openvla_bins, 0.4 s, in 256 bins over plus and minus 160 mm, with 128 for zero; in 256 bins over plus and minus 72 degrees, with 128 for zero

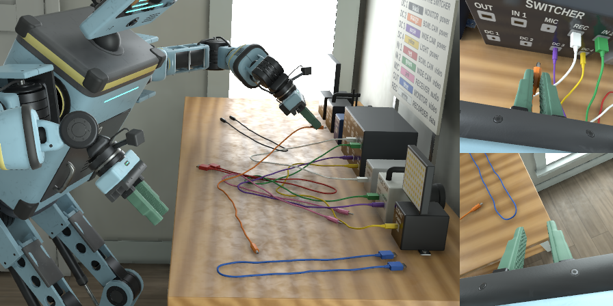R -134 111 1265, 67 73 13, -18 32 -93, 30. L 250 -85 1983, 69 70 20, -4 31 -95, 11. Base. Camera 679, 4 -94 -33

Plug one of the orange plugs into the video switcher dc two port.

128 128 128 128 128 128 70 158 166 156 128 124 127 0 128 128 128
